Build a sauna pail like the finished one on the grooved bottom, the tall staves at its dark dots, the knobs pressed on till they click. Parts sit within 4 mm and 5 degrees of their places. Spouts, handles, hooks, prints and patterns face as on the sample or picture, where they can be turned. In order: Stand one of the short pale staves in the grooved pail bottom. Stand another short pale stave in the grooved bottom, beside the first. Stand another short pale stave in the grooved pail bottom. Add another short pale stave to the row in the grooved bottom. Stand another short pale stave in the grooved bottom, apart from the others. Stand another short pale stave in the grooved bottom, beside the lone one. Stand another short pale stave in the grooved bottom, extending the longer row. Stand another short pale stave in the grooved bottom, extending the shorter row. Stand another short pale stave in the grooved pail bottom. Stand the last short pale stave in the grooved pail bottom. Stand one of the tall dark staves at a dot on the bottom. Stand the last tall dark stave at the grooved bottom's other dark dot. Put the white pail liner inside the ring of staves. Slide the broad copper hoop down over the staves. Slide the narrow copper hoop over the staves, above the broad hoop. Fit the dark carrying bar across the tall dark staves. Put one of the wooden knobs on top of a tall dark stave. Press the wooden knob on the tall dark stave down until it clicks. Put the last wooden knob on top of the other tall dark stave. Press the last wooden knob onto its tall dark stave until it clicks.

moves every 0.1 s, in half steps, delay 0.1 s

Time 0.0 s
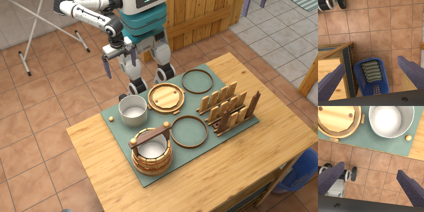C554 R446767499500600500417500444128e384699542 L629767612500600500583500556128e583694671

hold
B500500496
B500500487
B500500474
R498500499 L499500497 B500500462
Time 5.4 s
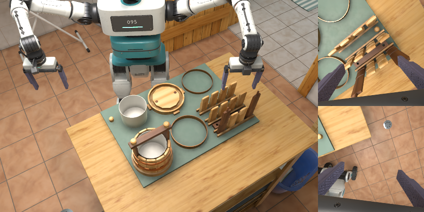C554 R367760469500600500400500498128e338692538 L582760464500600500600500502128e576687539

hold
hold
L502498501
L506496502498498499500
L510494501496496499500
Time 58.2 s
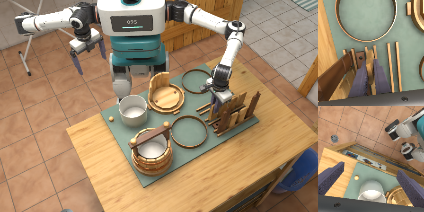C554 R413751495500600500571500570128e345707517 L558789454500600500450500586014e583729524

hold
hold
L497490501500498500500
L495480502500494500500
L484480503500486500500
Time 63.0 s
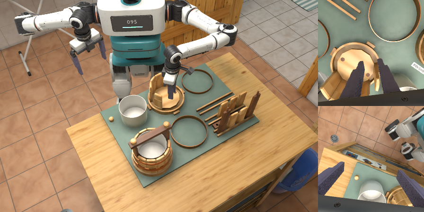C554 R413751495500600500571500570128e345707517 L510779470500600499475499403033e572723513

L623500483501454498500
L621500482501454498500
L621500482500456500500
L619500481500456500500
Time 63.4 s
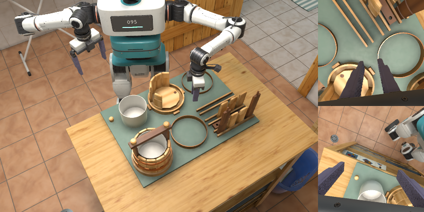C554 R413751495500600500571500570128e345707517 L537779466500600500511500401033e583724525

L614500484501458498500
L599500485501464498500
L579500488501470498500
L552506491501480498500
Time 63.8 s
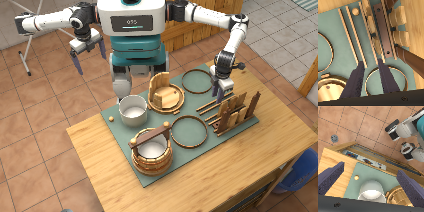C554 R413751495500600500571500570128e345707517 L563779462499600500541500409033e587725532

L527514495499490497500
L511516498499496497500
hold
L500502500500500500500
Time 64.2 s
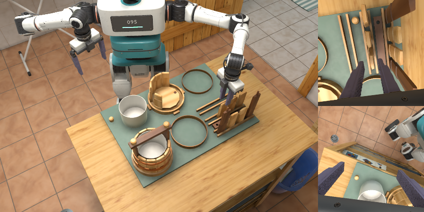C554 R413751495500600500571500570128e345707517 L570782461500600500551500414033e588726533

hold
hold
L498508499
L498518499
L500534500
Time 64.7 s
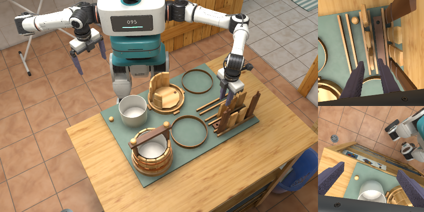C554 R413751495500600500571500570128e345707517 L570782461500600500551500414033e588726533

L500548500
L500550500
L500544500
L500532500
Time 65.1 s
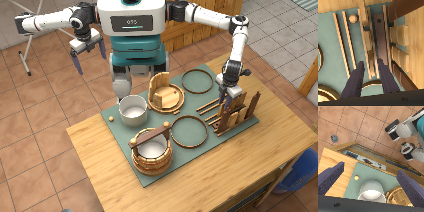C554 R413751495500600500571500570128e345707517 L570792461500600500551500414033e588729534

L500520500
L500510500
hold
hold
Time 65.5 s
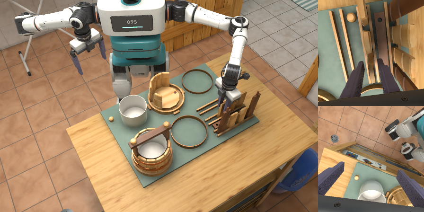C554 R413751495500600500571500570128e345707517 L570797461500600500551500414033e589731534

L500500500500500500467
hold
hold
hold
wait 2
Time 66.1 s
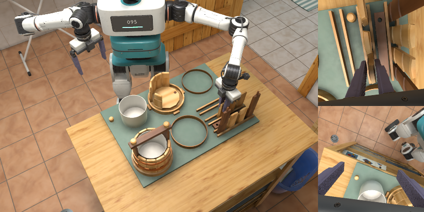C554 R413751495500600500571500570128e345707517 L570797461500600500551500414014e589731534

L500498500
L500492500
L500484500
L500474500e499484502
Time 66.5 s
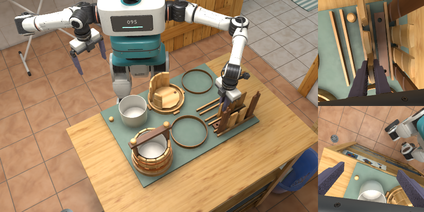C554 R413751495500600500571500570128e345707517 L570796461500600500551500414014e589731534

L500466500
L500470500
L500480500
hold
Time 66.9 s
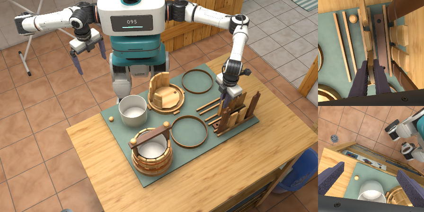C554 R413751495500600500571500570128e345707517 L570790461500600500551500414014e589728534

hold
hold
L498488499500502500500
L496478501500504500500
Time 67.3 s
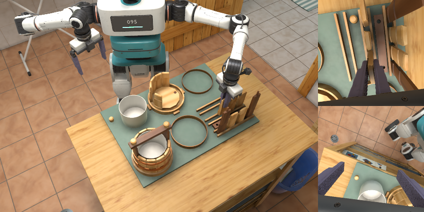C554 R413751495500600500571500570128e345707517 L570789461500600500550500414014e588727534

L489480502500516500500
L482490502500530500500
L471494503500546500500
L460498505500560500500
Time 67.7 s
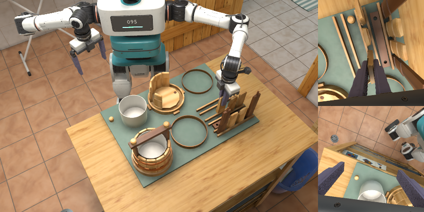C554 R413751495500600500571500570128e345707517 L567785462500600500535500406014e588727533

L452500508500572500500
L446500508502582501500
L444500508502588501500
L442502507500590500500
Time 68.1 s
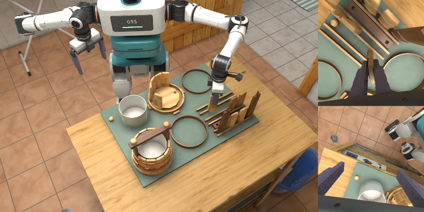C554 R413751495500600500571500570128e345707517 L556785463500600500477500403014e587727531

L442500509500590500500e489494483
L442498509500590500500e489492483
L444498508500588500500e489496483
L442500507501588503500
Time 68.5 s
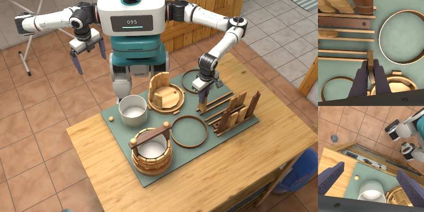C554 R413751495500600500571500570128e345707517 L543785465501600500420501440014e585726527

L442502507501590503500
L442500509500590500500
L443500509500590500500
L442500507500590500500
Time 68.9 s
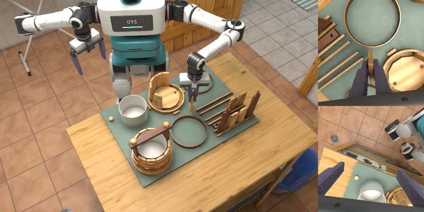C554 R413751495500600500571500570128e345707517 L530785467501600500400501505014e581726522

L442500507499590502500e477492475
L442500507499590502500e475492474
L442498507500590500500
L443500509500588500500
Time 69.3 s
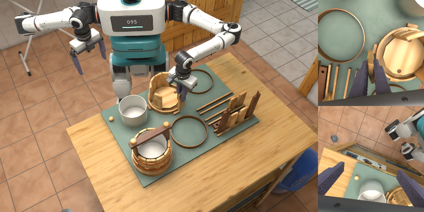C554 R413751495500600500571500570128e345707517 L517785468500600499427501568014e576725516

L449500507500582500500
L453500507499574502500
L462500505499560502500
L471502504500546500500
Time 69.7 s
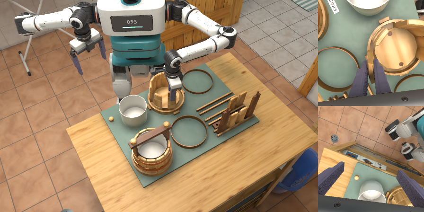C554 R413751495500600500571500570128e345707517 L506785470499600499479501598014e570726511

L480506503500530500500
L487512502500516500500
L489520500500506500500
L487526500
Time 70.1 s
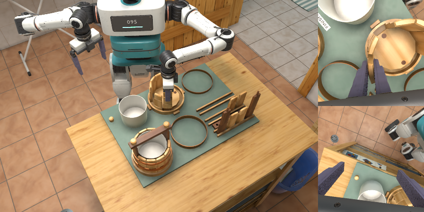C554 R413751495500600500571500570128e345707517 L502787470500600499499501600014e567727508

L490528499
L496526501
L502524501
L502520501
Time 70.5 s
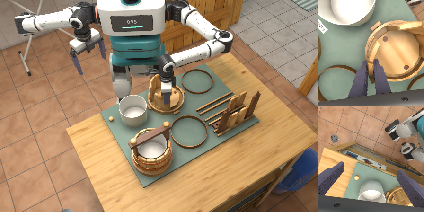C554 R413751495500600500571500570128e345707517 L500793470500600499499501600014e566730507

L500512500
hold
hold
L500502500500502500516
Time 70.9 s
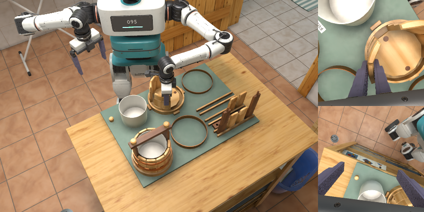C554 R413751495500600500571500570128e345707517 L500795470500600499499501600014e566731507

hold
L500502500500500500500
hold
hold
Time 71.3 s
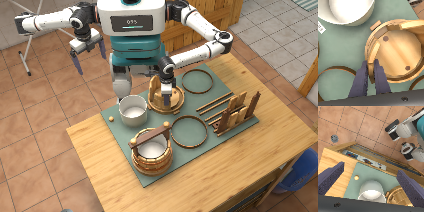C554 R413751495500600500571500570128e345707517 L500795470500600499500501600024e566731507

hold
L500492500
L500480500
L500460500
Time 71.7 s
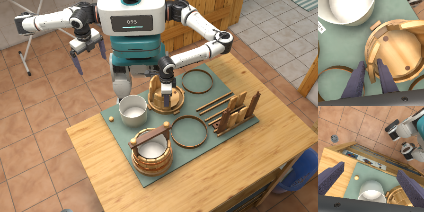C554 R413751495500600500571500570128e345707517 L500794470500600499500501600030e566731507

L503438499
L517434500500496500503
L540450500500492500500e524474521
L568472499500488500500e540484536
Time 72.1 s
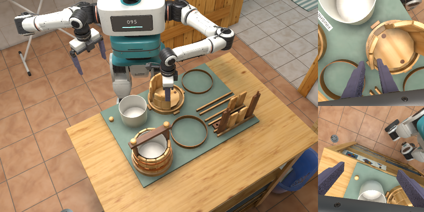C554 R413751495500600500571500570128e345707517 L503782470499600499497501600030e567726508

L594488498502484501500e553498549
L611498497503480499500e559506560
L620500496501478498500e554504562
L622500497501478498500
